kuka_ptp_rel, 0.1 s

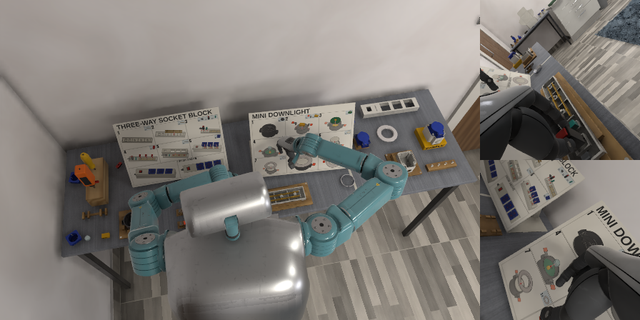R joints 84 63 -92 115 60 -48 31, 489 -228 154, 0 0 -100, 86 51 -1, 22, tips 15 21 125, 15 73 126, 6 44 74. L joints 56 17 -77 103 56 -61 -8, 362 -70 70, 1 1 -100, -8 100 1, 13, tips 15 -33 125, 21 -61 125, 5 -61 125. Torso joints 319. Base. Camera -276 -27 1498, 50 -1 -87, -10 -99 -4

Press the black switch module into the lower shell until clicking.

R: GRIP(22.8)
L: GRIP(0.3)
